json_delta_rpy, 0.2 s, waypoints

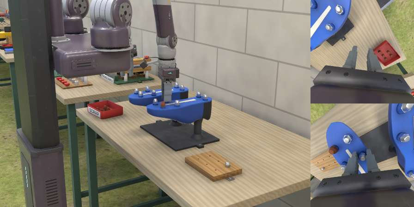R 341 -46 189, 0 0 -100, 30 96 0, 25. L 304 234 232, 4 -8 -100, -66 75 -8, 30. Base. Camera -439 -1363 641, 46 84 -30, 87 -49 -1

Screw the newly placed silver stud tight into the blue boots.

{"right": {"position": {"x": 1.3, "y": 0.6, "z": 1.2}, "rotation": {"roll": 0.0, "pitch": 0.1, "yaw": 21.5}}, "left": {"position": {"x": -6.1, "y": 6.9, "z": 1.2}, "rotation": {"roll": 2.1, "pitch": 0.4, "yaw": -22.5}}, "base": {"forward": 0.2, "left": 0.1, "turn_left": 0.0}}
